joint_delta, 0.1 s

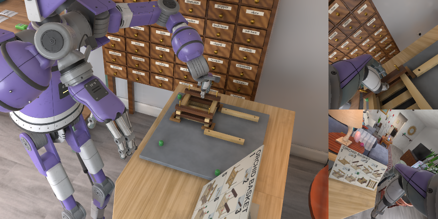R joints 110 51 -60 103 -106 100 -134, 491 -219 434, 0 0 -100, 100 0 0, 96, tips 15 -12 123, 21 106 124, 4 106 125, -13 107 122. L joints 87 76 -98 106 54 -97 139, 348 479 80, -3 2 -100, 23 -97 -3, 16, tips 15 -30 125, 24 -62 125, 7 -61 126, -10 -43 56. Torso joints 516. Base. Camera 882 -581 927, -45 64 -63, 81 59 3

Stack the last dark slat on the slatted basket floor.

L502502502503501496498504t500501500i500497500m500499500r500501500 B500500500
